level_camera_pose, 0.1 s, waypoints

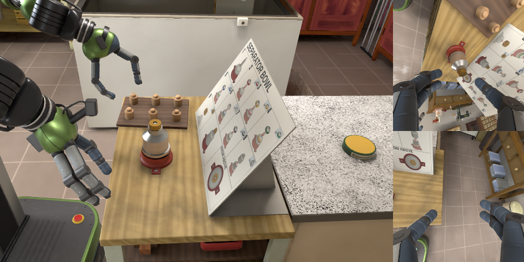R -149 444 421, 58 79 -20, 11 -32 -94, 79, tips 0 -49 145, 12 48 147, -12 47 147. L -168 457 763, 48 82 -32, 82 -29 50, 61, tips 0 39 146, 12 -38 146, -12 -39 146. Base. Camera 651, 3 61 79, 100 -4 0
R463611355558579480511468406079t500500500i500500500m500500500 L458614441548582468582471550061t500500500i500500500m500500500 B500500500

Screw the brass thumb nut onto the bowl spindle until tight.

done
